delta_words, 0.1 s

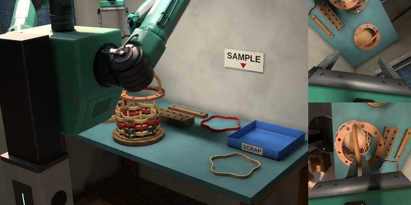R -73 456 1770, 1 100 0, 41 0 91, 11. L -200 303 2012, 0 100 0, -100 0 0, 110. Base. Camera 746, -1 32 95, 100 4 0

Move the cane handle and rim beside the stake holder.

R right 9 down 1 away 11 ccw 1 close 11 L right 0 B500500500
